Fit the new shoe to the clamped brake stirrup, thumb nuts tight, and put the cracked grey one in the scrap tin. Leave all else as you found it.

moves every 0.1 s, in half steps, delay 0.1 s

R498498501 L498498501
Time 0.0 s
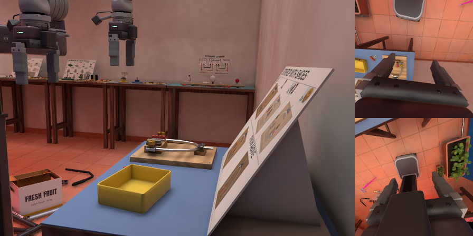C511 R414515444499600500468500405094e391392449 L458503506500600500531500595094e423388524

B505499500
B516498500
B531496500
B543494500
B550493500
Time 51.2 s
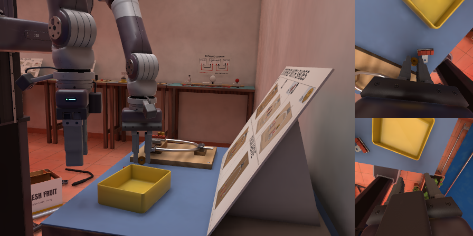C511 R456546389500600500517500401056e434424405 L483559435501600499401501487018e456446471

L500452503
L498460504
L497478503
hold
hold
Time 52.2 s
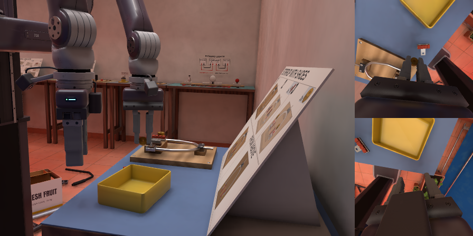C511 R456546389500600500517500401056e434424405 L484547437500600500401500489018e456436472

L551484561500506500500
L561492572500508500500
L563498575500508500500
L562500573500508500500
L553504563502508499500
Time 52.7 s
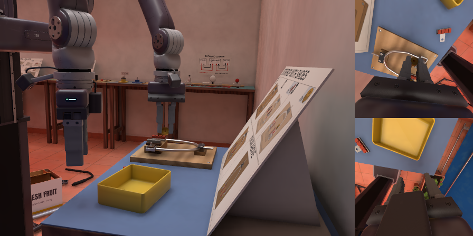C511 R456546389500600500517500401056e434424405 L499545454499600499400499495018e466434483

L538512546502506499500
L522514528494504500500
L508510512483502499500
L500504503475500498500
L498502501475500498500
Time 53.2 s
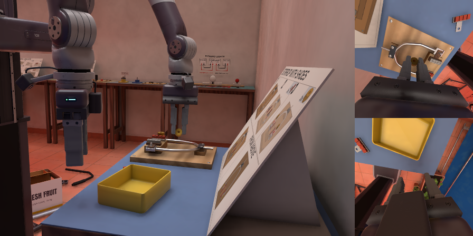C511 R456546389500600500517500401056e434424405 L505548460500599490400500499018e471435490

L500502503476500500500
L498504504476500500500
L498506504473500500500
L498508501472500501500
L497510500466500501500
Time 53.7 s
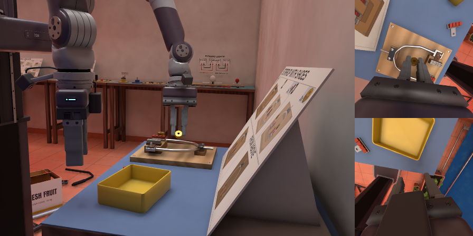C511 R456546389500600500517500401056e434424405 L505550460500595467400499499018e472437498

L497512500457500500500
L497514500452500500500
L500516500451498498500
L498518501453498498500
L497518500459500499500
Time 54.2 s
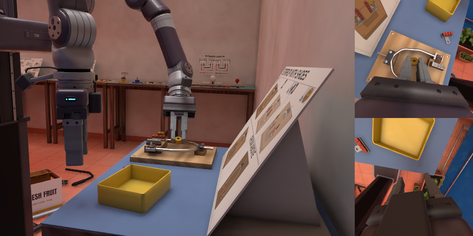C511 R456546389500600500517500401056e434424405 L505554460500575434400499499018e471452511

L497518500469500498500
L497518500
L496516501
L497510500
L498506501
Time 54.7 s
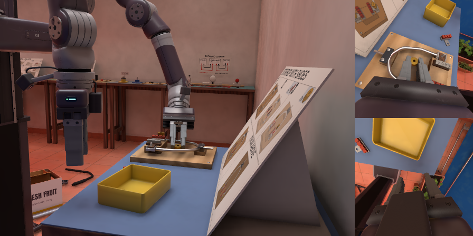C511 R456546389500600500517500401056e434424405 L505559460501565424400500499018e471462514

hold
hold
hold
L497502503500500500514
hold
hold
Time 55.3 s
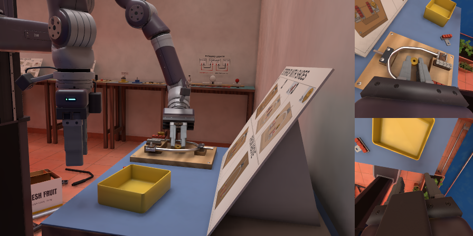C511 R456546389500600500517500401056e434424405 L504559460501565424400500499031e471462515

hold
L500496500
L500488500
L500476500514500501500
L497470503540500503500
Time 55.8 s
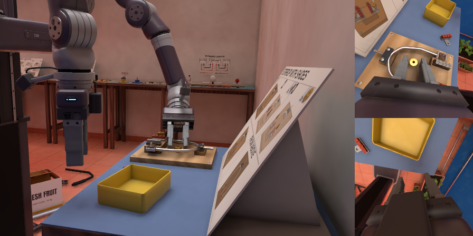C511 R456546389500600500517500401056e434424405 L505558460501566425400500499032e471458514

L495466504558502502500
L497468503562502501500
L500472500555500499500
L501476502545500500500
L500480503537500500500
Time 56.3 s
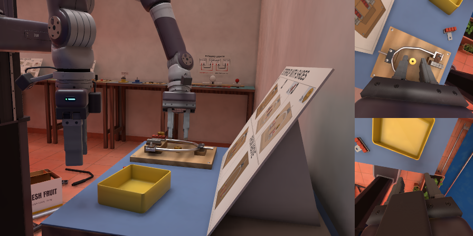C511 R456546389500600500517500401056e434424405 L505550460500592462400500498032e472438499

L500486503533502501500
L498490501527502500500
L497492503526500499500
L497492503527500500500
L498492501527500500500
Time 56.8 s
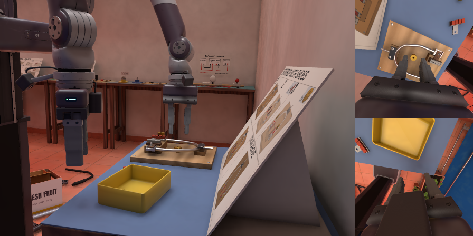C511 R456546389500600500517500401056e434424405 L505548460500599487400500499032e472434489

L500496503521500500500
L500498503513500499500
hold
hold
L495510504
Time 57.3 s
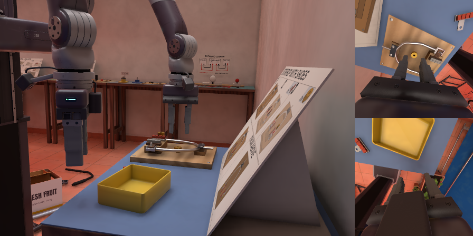C511 R456546389500600500517500401056e434424405 L505547460500600500400500499032e471435486

L497524505
L497540505
L497546505
L497542505
L497530503
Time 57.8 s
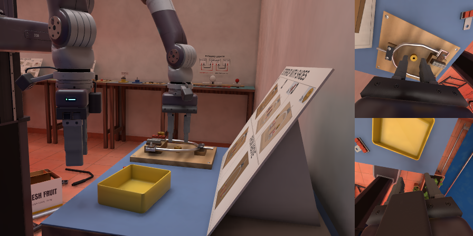C511 R456546389500600500517500401056e434424405 L505556461499600500400499499032e472444486

L498516501
hold
hold
L497498503499500498468
hold
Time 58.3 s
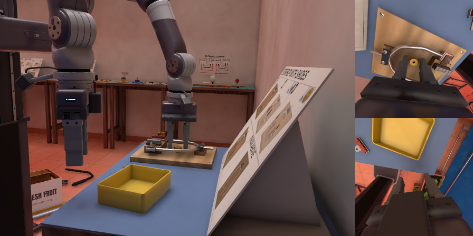C511 R456546389500600500517500401056e434424405 L505559461500600500400500499032e472446486

hold
hold
hold
L500498503
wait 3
R506496519498492501500 L498494501
R514494541498484501500 L498492501
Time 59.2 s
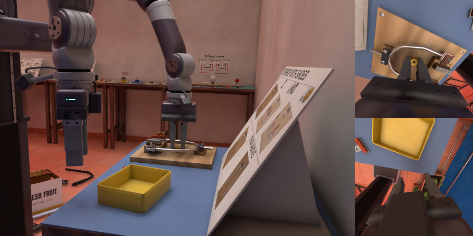C511 R456546389500600500518500402056e435424406 L505559461500600500400500499018e472445486

R524492564500472500500 L500488503
R530492583500464500500 L498482504
R535490594500460500500 L498464504
R539490599500458500500 L502446506
R540490600502456499500 L520438523
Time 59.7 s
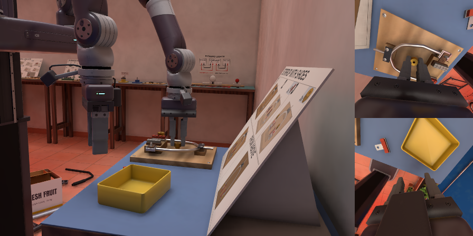C511 R464544408499600499545500411056e441422421 L505554461501600500400501499018e471439486

R539490602502456499500 L543440542
R539490602502456499500 L561462561
R538490600502456499500 L569486567501500502500
R539490599503456500500 L557500559
R539490599503456500500 L540500539
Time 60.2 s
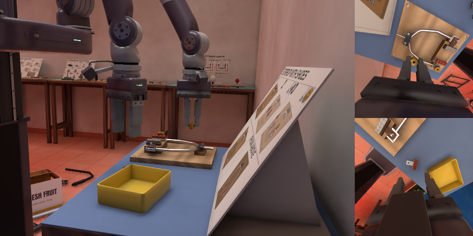C511 R474542433500600499576499435056e446421439 L518544474499600500400499499018e478436497

R538490600501456502500 L518498521
R538492597502456499500
R531508587502458499500
R527524573502462499500
R517536544502472499500
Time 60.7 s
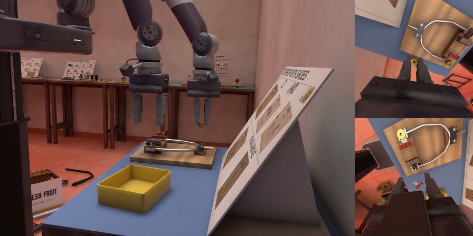C511 R484542457500600499595500469056e449427454 L522544478500600500400500499018e479436499

R505536517503484500500
R498522501502492499500 L499498498
R499508498
R497500500
hold
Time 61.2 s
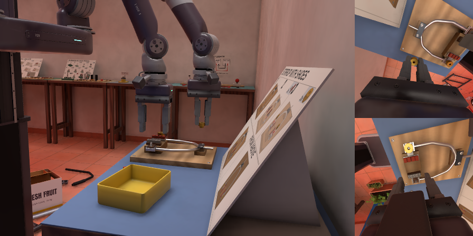C511 R486548461500600499598500480056e450431455 L522544478500600500400500499018e479436499

hold
hold
R497498497
L497498497
hold
hold
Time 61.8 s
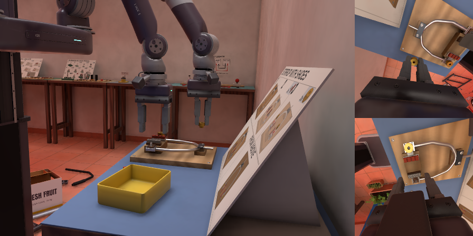C511 R486548460500600499598500479056e450431455 L522544478500600500400500499018e479436498

hold
R499516498
R499530496
R499536496
R500532497
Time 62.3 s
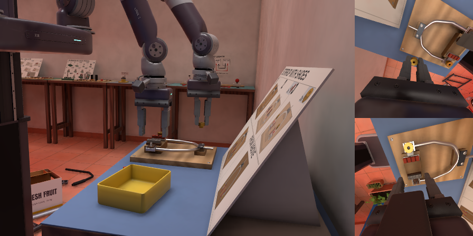C511 R486553460500600499598500479056e451436455 L522544478500600500400500499018e479436498

R499522498
R497508500
hold
hold
hold
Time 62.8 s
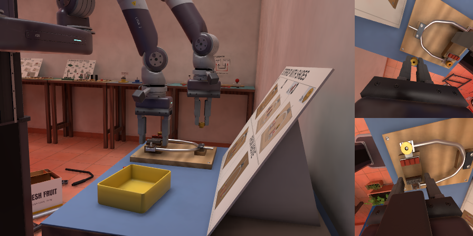C511 R486557460500600499598500479056e452439455 L522544478500600500400500499018e479436498

R497498500500500500460
R497498500500500500460
R497498500500500500460
R497498500500500500490
R497498500500500500490
R497498500500500500490
hold
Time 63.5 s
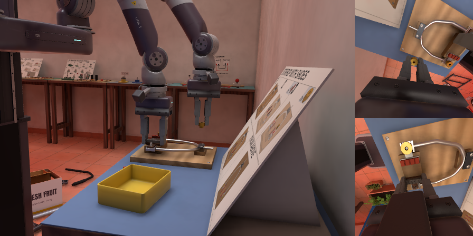C511 R486557460500600499598500480041e452439455 L522544478500600500400500499018e479436498

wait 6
R496498501
hold
hold
R496492501
R496488501
R494480500
R496472498501502502500
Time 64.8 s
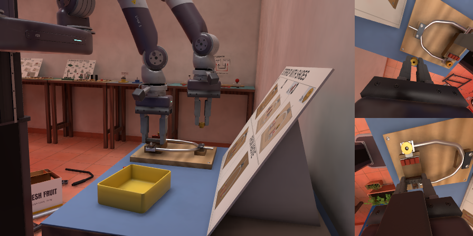C511 R486555460500600499598500480041e451437455 L522544477500600500400500499018e479436498

R496462493501508502500
R496456480500518500500
R498464449500534500500
R495480419500548500500
R495494400500556500500
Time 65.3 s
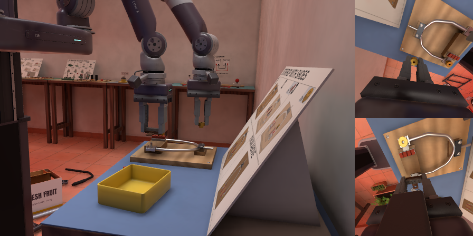C511 R486546453500600500593500462041e450429448 L522544478500600500400500499018e479436498

R494498396500560500500
R494500396498560501500
R492500397497558500500
R492500397497558500500
R494498399499560498500
